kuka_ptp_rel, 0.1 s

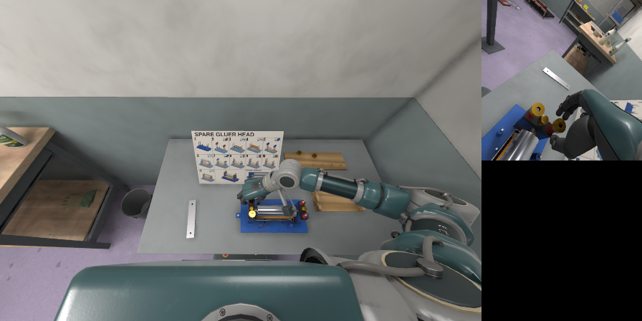R joints 37 55 -76 123 69 -49 -35, 306 -47 164, 0 -1 -100, -6 100 -1, 34, tips 15 22 124, 24 71 125, 6 72 125, -10 41 66, -21 38 59. Torso joints 891. Base. Head 0 60. Camera 120 -5 795, 50 0 -86, 0 -100 0

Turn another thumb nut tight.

PTP_REL {A1 2.70, A2 -2.95, A3 -1.20, A4 -2.99, A5 5.18, A6 -6.31, A7 -11.26}
GRIP(31.9)
SET_thumb({thumb_x 0.0, thumb_y 2.0, thumb_z 0.0})
SET_index({index_x 0.0, index_y -2.6, index_z 0.0})
SET_middle({middle_x 0.0, middle_y -1.4, middle_z 0.0})
